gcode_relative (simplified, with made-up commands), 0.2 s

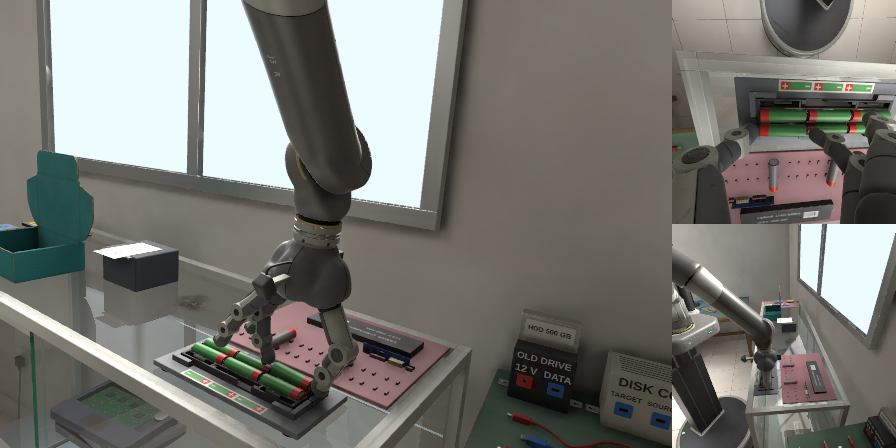R 530 68 45, -6 10 -99, -51 85 12, 69, tips 0 -47 176, 30 107 170, 0 45 178, -30 107 170. Base. Camera 315 -473 352, 43 88 -19, 90 -42 8

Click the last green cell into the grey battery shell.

G91 G1 X0.1 Y0.5 Z7.5 A-3.1 B-1.8 C0.1 S69.9
M100 (index) 0.0 7.4 -5.8
M100 (ring) 0.0 6.5 -4.9
